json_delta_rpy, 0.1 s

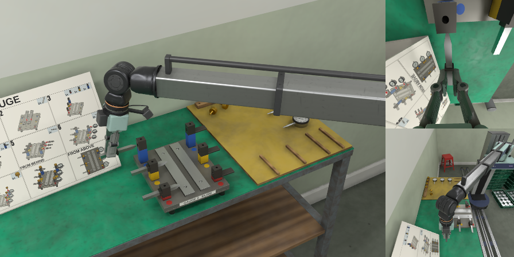R 887 -646 119, 26 0 -97, 2 100 0, 9. Base. Camera 1103 341 926, -35 -72 -60, -89 45 -3

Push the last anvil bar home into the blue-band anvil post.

{"arm": {"position": {"x": -5.5, "y": 0.2, "z": -0.2}, "grip": 0.00}}
